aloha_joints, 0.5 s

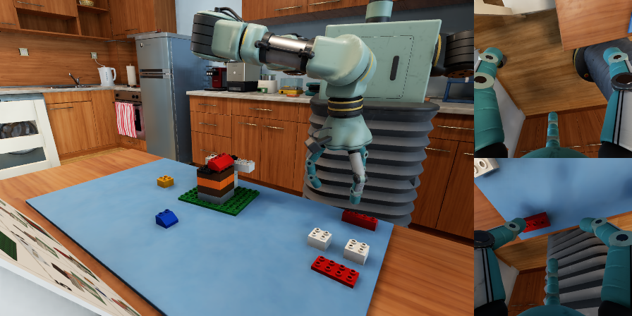R joints 95 26 -103 113 -107 87 35, 403 -58 833, -13 10 -99, -91 -41 8, 84, tips 0 -50 147, 44 25 147, -43 25 147. L joints 112 50 -96 95 -118 123 -87, 496 302 1010, 0 0 -100, 0 -100 0, 142, tips 0 82 147, 71 -41 147, -71 -41 147. Torso joints 277. Base. Camera 945 -98 1050, -90 -32 -31, -34 94 0
[1.954, 0.871, -1.675, 1.664, -2.058, 2.155, -1.518, 1.00, 0.000, 0.082, 0.147, 0.071, -0.041, 0.147, -0.071, -0.041, 0.147, 1.664, 0.456, -1.804, 1.972, -1.875, 1.513, 0.614, 0.59, 0.000, -0.050, 0.147, 0.044, 0.025, 0.147, -0.043, 0.025, 0.147, 0.277, 0.000, 0.000, 0.000]

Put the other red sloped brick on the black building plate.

[1.954, 0.871, -1.674, 1.665, -2.058, 2.155, -1.517, 1.00, 0.000, 0.082, 0.147, 0.071, -0.041, 0.147, -0.071, -0.041, 0.147, 1.647, 0.290, -1.831, 1.855, -1.840, 1.511, 0.343, 0.59, 0.000, -0.051, 0.147, 0.043, 0.025, 0.147, -0.042, 0.025, 0.147, 0.277, 0.000, 0.000, 0.000]
